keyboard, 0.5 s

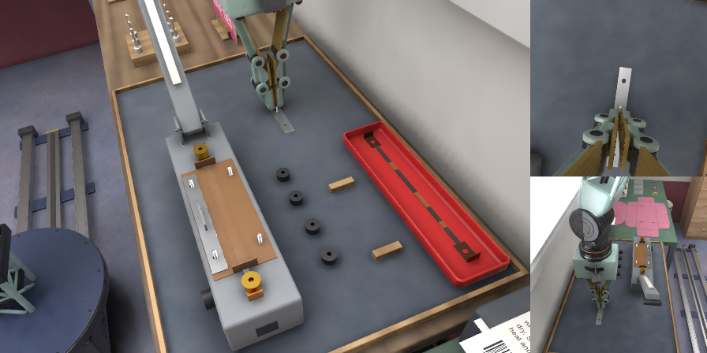R -35 427 601, 0 100 0, 94 0 34, 2. Camera 1245, -8 72 69, 99 11 0

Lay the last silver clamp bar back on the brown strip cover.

> r28 x2
